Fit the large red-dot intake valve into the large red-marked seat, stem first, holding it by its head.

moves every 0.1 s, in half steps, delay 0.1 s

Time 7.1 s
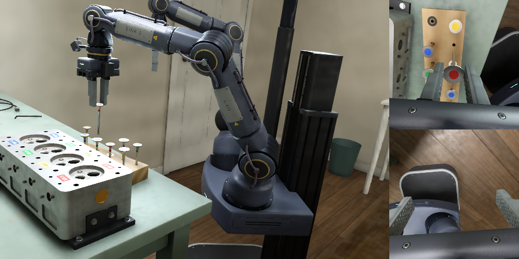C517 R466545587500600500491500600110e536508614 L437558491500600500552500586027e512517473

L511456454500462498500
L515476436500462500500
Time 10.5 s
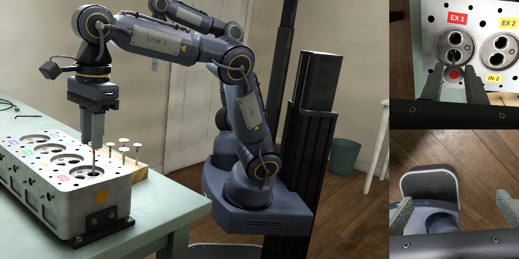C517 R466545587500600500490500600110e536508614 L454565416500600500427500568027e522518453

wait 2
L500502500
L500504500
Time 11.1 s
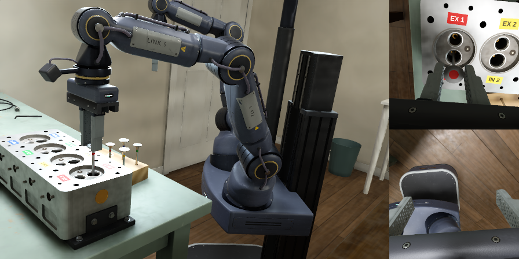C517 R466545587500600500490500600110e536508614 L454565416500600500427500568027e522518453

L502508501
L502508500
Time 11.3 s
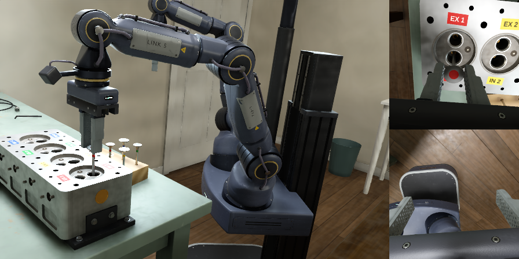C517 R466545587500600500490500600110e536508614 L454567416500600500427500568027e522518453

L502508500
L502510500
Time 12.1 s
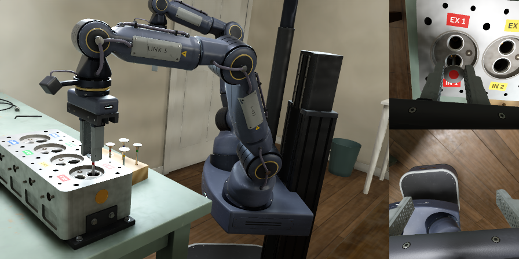C517 R466545587500600500490500600110e536508614 L454571416500600500427500568027e523518452

L502510500
L502510500
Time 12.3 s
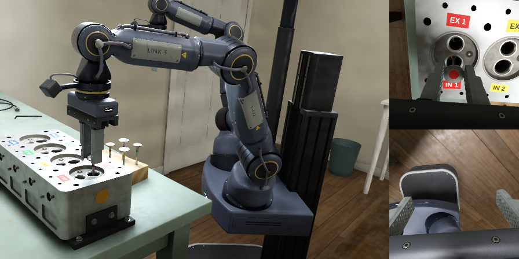C517 R466545587500600500490500600110e536508614 L454572416500600500427500568027e523518452

L502510500
L502510500
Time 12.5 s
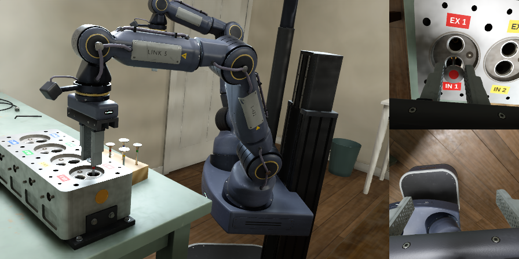C517 R466545587500600500490500600110e536508614 L454574416500600500427500568027e523518452

L502510500
L502510500
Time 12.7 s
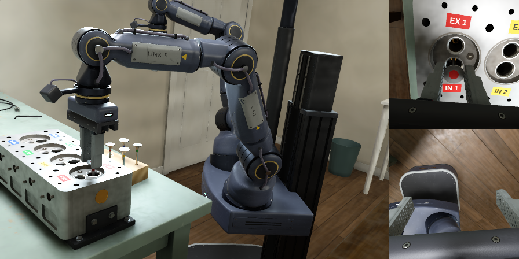C517 R466545587500600500491500600110e536508614 L454575416500600500427500568027e523518452

L502510500
L502510500
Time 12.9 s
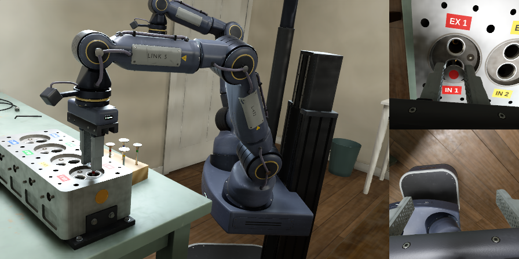C517 R466545587500600500491500600110e536508614 L454576416500600500427500568027e523518452

L502510500
L502508500
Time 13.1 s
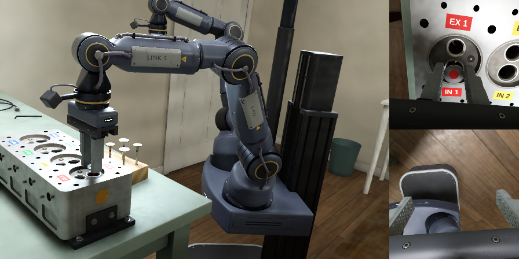C517 R466545587500600500490500600110e536508614 L454577416500600500427500568027e523518452

L502510500
L502508500
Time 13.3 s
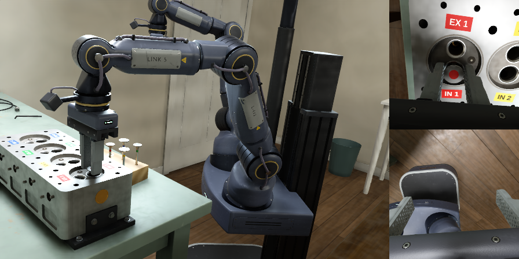C517 R466545587500600500490500600110e536508614 L454578416500600500427500568027e523518452

L502504500
hold
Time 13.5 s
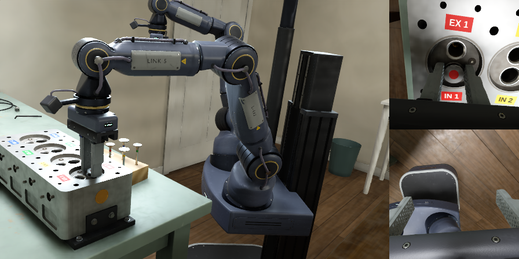C517 R466545587500600500490500600110e536508614 L454579416500600500427500568027e523518452

hold
hold
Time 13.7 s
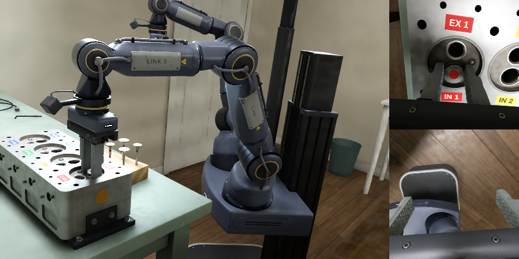C517 R466545587500600500491500600110e536508614 L454579416500600500427500568027e523518452

L502500500500500500510
L502500500500500500504
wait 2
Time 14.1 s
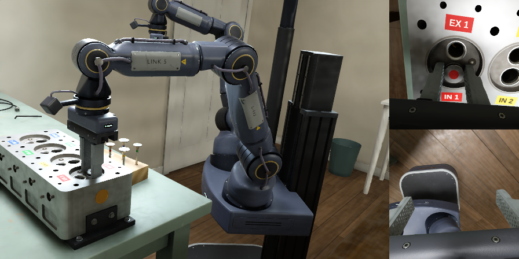C517 R466545587500600500491500600110e536508614 L454579415500600500427500568034e523518452

L502492501
L502478501
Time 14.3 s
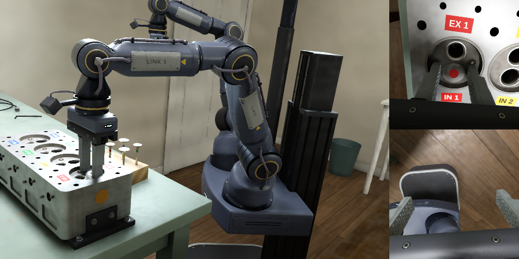C517 R466545587500600500490500600110e536508614 L454579415500600500427500568031e523518452

L500456502500500500507
L500434502
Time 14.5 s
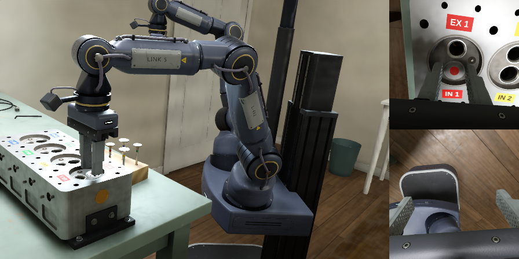C517 R466545587500600500490500600110e536508614 L454575415500600500427500568031e523518452

L500414502500500500532
L502402501
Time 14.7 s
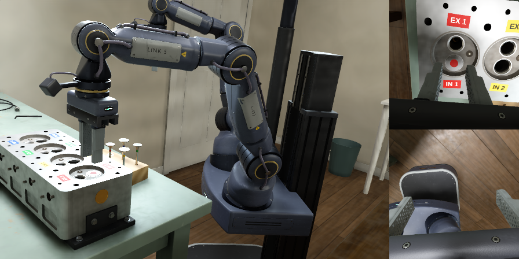C517 R466545587500600500490500600110e536508614 L454566415500600500426500568031e522518453

L502404501500500500540
L502422500500500500535
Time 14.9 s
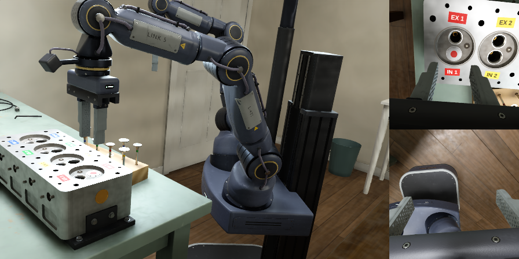C517 R466545587500600500490500600110e536508614 L454556416500600500427500568056e519520453

L502448501
L502478501
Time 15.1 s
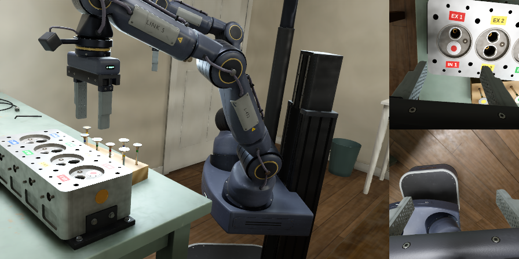C517 R466545587500600500490500600110e536508614 L454550416500600500426500568077e516521453

hold
hold
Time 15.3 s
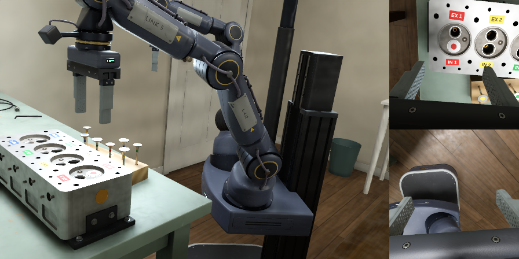C517 R466545587500600500490500600110e536508614 L454549416500600500427500568077e516522453

L502498500
hold
hold
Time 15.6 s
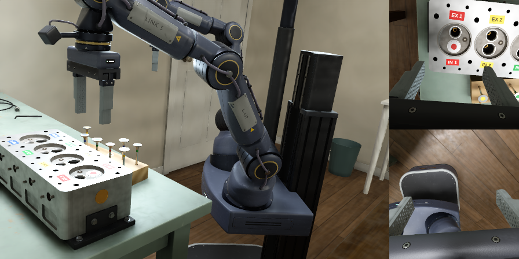C517 R466545587500600500490500600110e536508614 L454549415500600500427500568077e516522452

hold
hold
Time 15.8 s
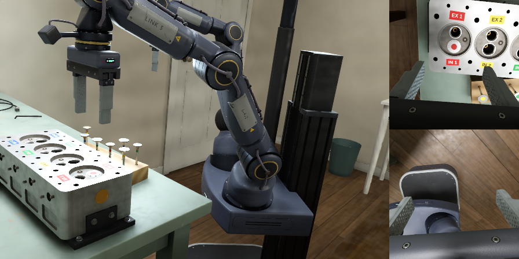C517 R466545587500600500490500600110e536508614 L454549415500600500427500568077e516522452

hold
hold
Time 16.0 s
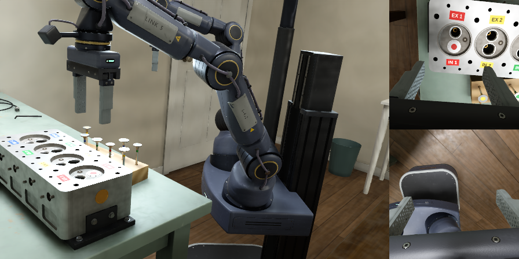C517 R466545587500600500491500600110e536508614 L454549415500600500427500568077e516522452

hold
hold
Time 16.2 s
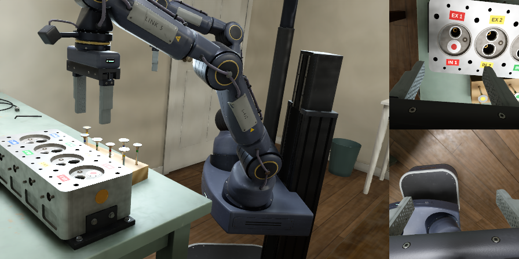C517 R466545587500600500490500600110e536508614 L454549415500600500427500568077e516522452

hold
hold
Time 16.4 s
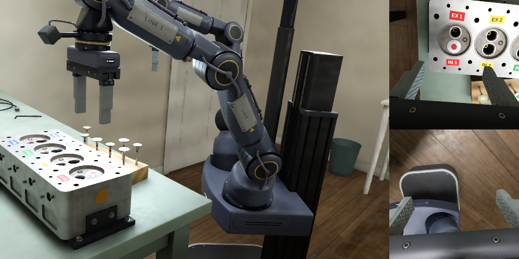C517 R466545587500600500490500600110e536508614 L454549415500600500427500568077e516522452

done
